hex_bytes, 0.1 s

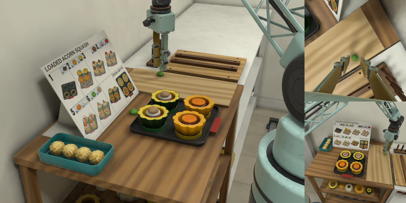R 34 642 1549, 0 100 0, -46 0 89, 47. Base. Camera 713, 0 48 88, 100 0 0

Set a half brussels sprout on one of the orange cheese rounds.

7FE807850800800800BBA800800800
